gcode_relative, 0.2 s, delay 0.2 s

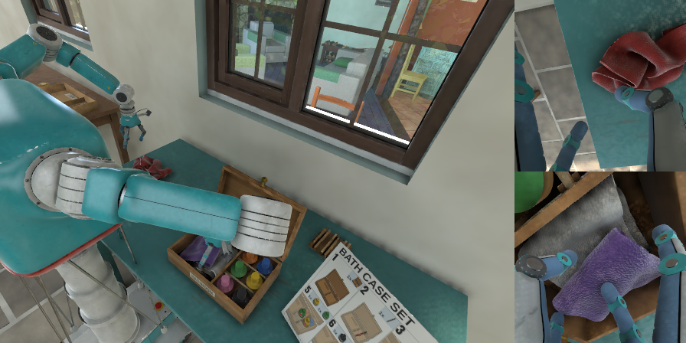R 290 -332 72, -4 24 -97, -20 95 24, 37, tips 0 -40 123, 73 0 123, 0 10 123, -73 0 123. L 446 327 154, 0 1 -100, 58 -82 -1, 45, tips 0 29 123, 95 0 110, 0 -29 123, -96 0 108. Base. Camera -80 -699 811, 67 42 -61, 59 -80 10

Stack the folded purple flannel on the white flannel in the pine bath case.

T1 G91 G1 X0.4 Y0.0 Z-4.4 A0.0 B0.0 C0.0 S36.4
T2 G91 G1 X0.0 Y0.0 Z0.0 A0.0 B0.0 C0.0 S44.9
